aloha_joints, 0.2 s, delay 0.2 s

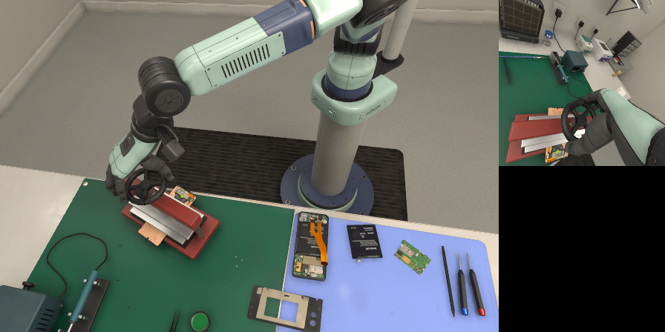R joints -40 45 -55 70 38 46 -3, 709 101 183, -1 0 -100, 99 -15 -1, 86, tips 17 0 125, 22 101 125, 4 100 125, -12 97 121, -27 96 106. Camera 671 524 742, -24 -50 -83, -83 55 -9
[-0.695, 0.793, -0.956, 1.216, 0.666, 0.798, -0.060, 0.89, 0.017, 0.000, 0.125, 0.022, 0.101, 0.125, 0.004, 0.100, 0.125, -0.012, 0.097, 0.121, -0.027, 0.096, 0.106]

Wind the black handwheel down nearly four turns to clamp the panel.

[-0.707, 1.147, -1.351, 0.787, 0.532, 1.450, 1.133, 0.74, 0.016, 0.017, 0.126, 0.020, 0.090, 0.128, 0.004, 0.092, 0.126, -0.012, 0.098, 0.121, -0.028, 0.098, 0.106]
